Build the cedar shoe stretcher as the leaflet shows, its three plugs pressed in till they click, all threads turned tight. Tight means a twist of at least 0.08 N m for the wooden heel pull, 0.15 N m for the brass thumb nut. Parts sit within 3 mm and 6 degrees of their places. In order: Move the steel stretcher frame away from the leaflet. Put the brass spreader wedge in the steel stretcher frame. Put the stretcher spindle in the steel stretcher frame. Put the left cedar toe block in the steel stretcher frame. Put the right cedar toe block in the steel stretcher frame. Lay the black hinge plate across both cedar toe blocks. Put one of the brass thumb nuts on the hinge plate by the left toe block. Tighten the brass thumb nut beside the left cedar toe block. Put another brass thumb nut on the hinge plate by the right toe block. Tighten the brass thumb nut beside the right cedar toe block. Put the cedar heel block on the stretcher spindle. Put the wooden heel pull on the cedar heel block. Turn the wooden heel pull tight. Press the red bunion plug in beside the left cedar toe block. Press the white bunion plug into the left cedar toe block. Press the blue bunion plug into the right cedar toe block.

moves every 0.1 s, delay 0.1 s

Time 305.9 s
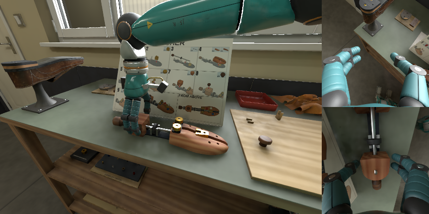C528 R486554333501600500471500404073t500454645i512545646m488545647e552484301 L403500317478579557593500536069t500544645i512457647m488457647e366466229 E493528

R500480500
R500475500
R500474500
R500480500
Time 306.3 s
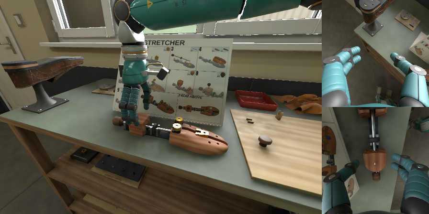C528 R486544333501600500471500404073t500454645i512545646m488545647e553478302 L403500317478579557593500536069t500544645i512457647m488457647e366466229 E493528

R500491500
hold
hold
hold
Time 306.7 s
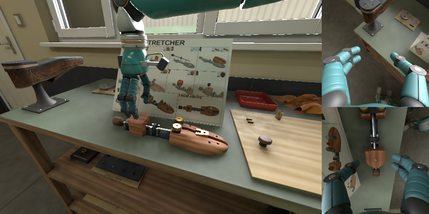C528 R486541333501600500471500404073t500454645i512545646m488545647e553477302 L403500317478579557593500536069t500544645i512457647m488457647e366466229 E493528

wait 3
R510491501501500501500t500509500i500491500m500492500
R521482503504501502500t500512500i500488500m500488500
R533482504510502506500t500512500i500488500m500488500
R542487503517503509500t500511500i500488500m500488500
